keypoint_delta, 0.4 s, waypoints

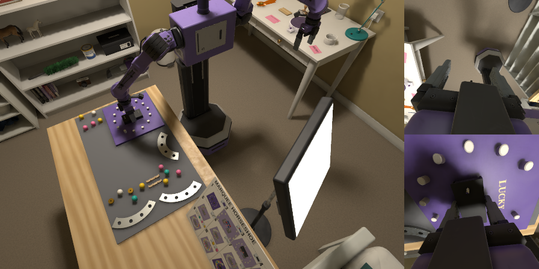R -438 1017 832, 0 100 0, -47 0 88, 61. L 523 754 1090, 0 100 0, -86 0 -52, 94. Base. Camera 1060, -2 83 56, 100 3 0

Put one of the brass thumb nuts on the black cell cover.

R500492500503500493497500506 L500500500 B500500500
